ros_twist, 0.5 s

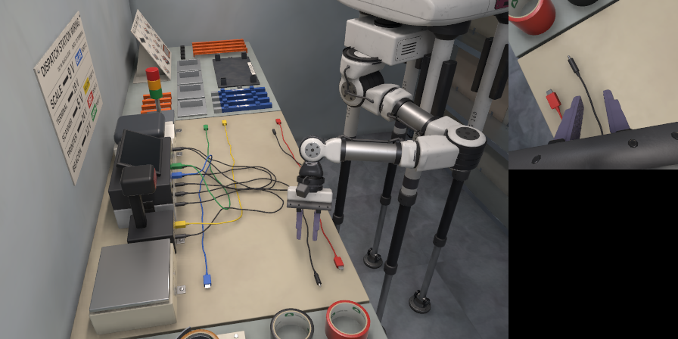R 598 248 902, 27 35 -90, 80 -59 1, 30. Base. Camera 1072 865 1649, -38 -72 -57, -88 48 -2

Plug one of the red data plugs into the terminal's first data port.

twist: {linear: {x: -0.112, y: 0.108, z: -0.045}, angular: {x: -0.01, y: 0.00, z: 0.58}}
gripper: {position: 0.030}
cmd_vel: {linear: {x: 0.000, y: 0.000}, angular: {z: 0.000}}
